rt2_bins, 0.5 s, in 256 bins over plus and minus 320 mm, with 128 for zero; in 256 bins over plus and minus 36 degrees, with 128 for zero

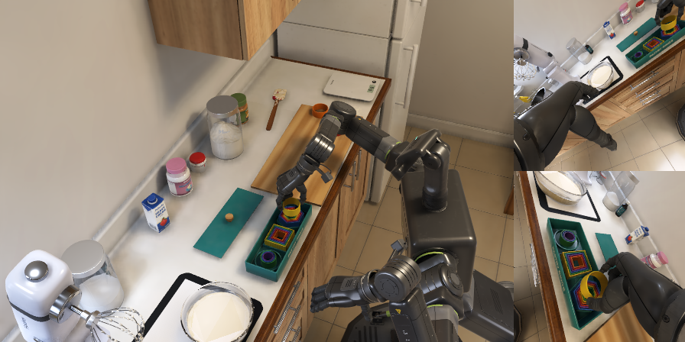R 449 -105 106, -1 0 -100, 92 40 -1, 35, tips 16 12 124, 15 80 125, 7 45 63, -10 43 56, -22 42 50. L 303 374 283, 0 0 -100, -94 34 0, 96, tips 15 12 123, 21 -106 124, 4 -106 125, -13 -107 122, -28 -104 102. Base. Camera 371 1023 1331, 11 -72 -69, -99 -10 -6

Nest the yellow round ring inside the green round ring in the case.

0 148 178 125 127 128 134 202 128 128 128 128 128 128 128 128 128 128 128 128 128 128 128 128 128 128 128 128 128 0 128 128 128 128 128 128 128 128 128 128 128 128 128 128 128 128 128 128
